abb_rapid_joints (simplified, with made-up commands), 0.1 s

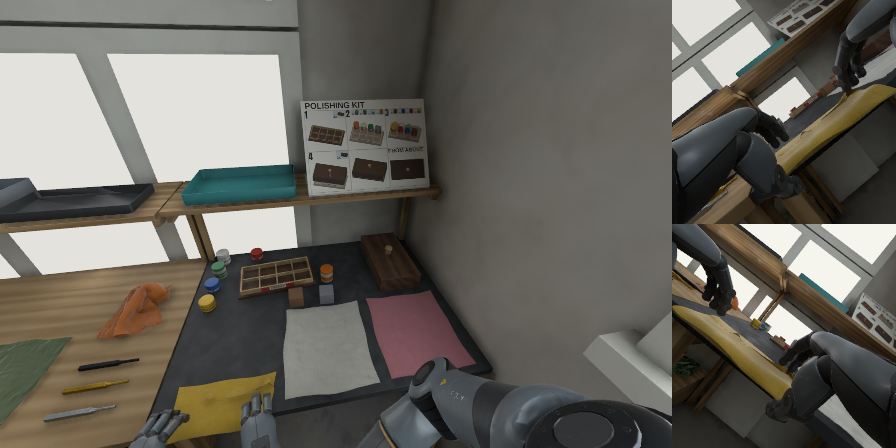R joints 34 22 -103 87 -39 -92 123, 436 23 19, 61 -5 -79, 79 -7 61, 55, tips 17 11 123, 27 82 125, 6 83 125, -16 83 121. L joints -20 27 -24 96 -19 10 35, 482 189 19, 55 -26 -79, -71 34 -61, 56, tips 17 -10 123, 27 -83 124, 6 -83 125, -16 -83 121. Torso joints 724. Base. Head -25 32. Camera 131 -38 721, 77 -36 -53, -42 -91 0
T_ROB_R: MoveAbsJ [34.4,21.8,-103.2,86.9,-39.1,-92.4,123.0], v10, fine, tool0;
T_ROB_R: g_MoveTo 55.5;
T_ROB_R: Set_thumb [16.6,10.7,123.4];
T_ROB_R: Set_index [26.8,82.5,124.8];
T_ROB_R: Set_middle [5.6,82.8,125.1];
T_ROB_R: Set_ring [-15.8,82.6,121.3];
T_ROB_L: MoveAbsJ [-20.3,27.1,-23.5,96.2,-19.3,9.5,34.8], v10, fine, tool0;
T_ROB_L: g_MoveTo 55.9;
T_ROB_L: Set_thumb [16.6,-10.4,123.3];
T_ROB_L: Set_index [26.8,-82.7,124.4];
T_ROB_L: Set_middle [5.6,-82.9,124.7];
T_ROB_L: Set_ring [-15.8,-83.0,120.8];
Set_torso [723.9];
Set_base [0.0,0.0,0.0];
Set_head [-25.1,32.0];

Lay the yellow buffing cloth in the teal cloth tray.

T_ROB_R: MoveAbsJ [33.5,18.3,-105.7,78.5,-43.4,-93.9,127.9], v400, fine, tool0;
T_ROB_R: Set_thumb [16.7,10.6,123.4];
T_ROB_R: Set_index [26.4,82.7,124.8];
T_ROB_R: Set_ring [-15.8,82.8,121.3];
T_ROB_L: MoveAbsJ [-20.0,20.8,-20.5,88.9,-18.5,20.2,29.0], v300, fine, tool0;
T_ROB_L: Set_thumb [16.7,-10.5,123.3];
T_ROB_L: Set_index [26.4,-83.0,124.4];
T_ROB_L: Set_ring [-15.9,-82.9,120.6];
Set_torso [723.0];
